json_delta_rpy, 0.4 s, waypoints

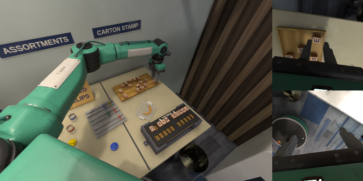R 347 -531 307, 0 0 -100, 0 -100 0, 110. L 738 138 56, -1 0 -100, -65 -76 1, 30. Base. Head 22 45. Camera 130 28 553, 65 26 -71, 37 -93 0

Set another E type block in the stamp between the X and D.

{"right": {"position": {"x": -0.7, "y": 0.2, "z": 0.2}, "rotation": {"roll": 0.0, "pitch": -0.1, "yaw": 0.0}}, "left": {"position": {"x": 2.1, "y": 0.2, "z": -25.5}, "rotation": {"roll": -0.1, "pitch": -0.9, "yaw": 0.0}}, "base": {"forward": 0.2, "left": 0.0, "turn_left": 0.0}, "head": {"pan": -0.1, "tilt": 0.0}}
